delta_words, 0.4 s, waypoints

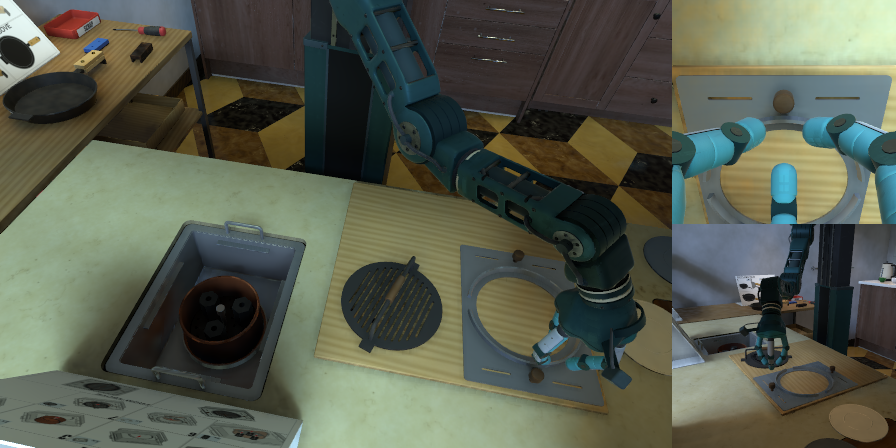R 372 587 291, 0 100 0, -76 0 65, 30, tips 0 -23 153, 20 12 153, -20 12 153. Base. Camera 1465, 4 73 68, 100 -5 0

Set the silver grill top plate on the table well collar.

R down 22 open 1t500500500i500500500m500500500 B500500500
